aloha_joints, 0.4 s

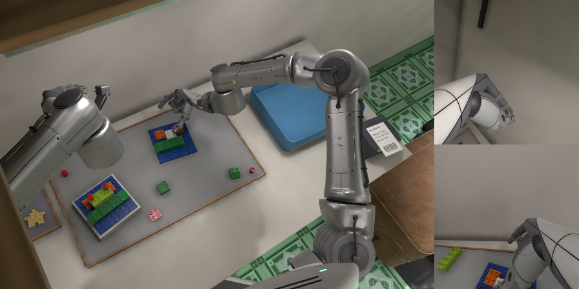R joints 111 57 -131 94 -129 -1 -50, 700 -150 77, 4 69 -72, 99 -13 -6, 60, tips 10 -1 134, 16 103 135, 7 47 80, -11 43 72. L joints 132 58 -107 102 -112 60 -28, 696 82 379, 63 -53 -57, -64 -77 0, 0, tips 17 -43 134, 19 -56 136, 7 -47 74, -11 -45 66. Torso joints 549. Camera 160 162 1065, 33 -35 -88, -56 -82 12
[2.309, 1.016, -1.861, 1.783, -1.954, 1.043, -0.492, 0.00, 0.017, -0.043, 0.134, 0.019, -0.056, 0.136, 0.007, -0.047, 0.074, -0.011, -0.045, 0.066, 1.938, 0.995, -2.284, 1.634, -2.246, -0.020, -0.868, 0.58, 0.010, -0.001, 0.134, 0.016, 0.103, 0.135, 0.007, 0.047, 0.080, -0.011, 0.043, 0.072, 0.549]

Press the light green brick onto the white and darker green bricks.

[2.309, 1.016, -1.861, 1.784, -1.955, 1.042, -0.491, 0.00, 0.018, -0.046, 0.133, 0.019, -0.052, 0.134, 0.007, -0.047, 0.074, -0.011, -0.044, 0.066, 1.667, 0.960, -1.797, 1.660, -2.329, 0.286, -0.869, 0.58, 0.010, -0.002, 0.134, 0.016, 0.103, 0.135, 0.007, 0.047, 0.080, -0.011, 0.043, 0.071, 0.549]
